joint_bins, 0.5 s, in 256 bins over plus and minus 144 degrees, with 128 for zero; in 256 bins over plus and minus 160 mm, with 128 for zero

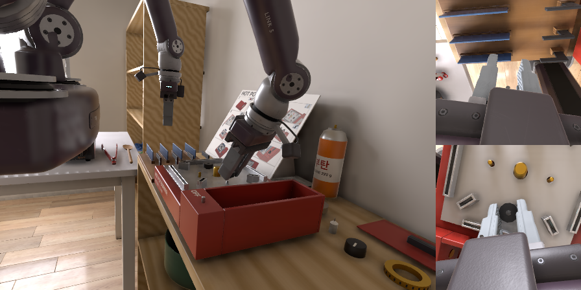R joints -8 22 55 71 39 47 -138, 407 -34 93, -20 43 -88, 90 43 1, 24. L joints 21 16 23 118 -1 24 -35, 349 301 151, -1 0 -100, -26 -97 0, 30. Torso joints 730. Base. Camera 158 -492 262, 41 88 -22, 91 -41 7

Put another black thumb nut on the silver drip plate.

128 129 128 127 128 128 128 49 128 128 128 128 128 128 128 80 128 128 128 128
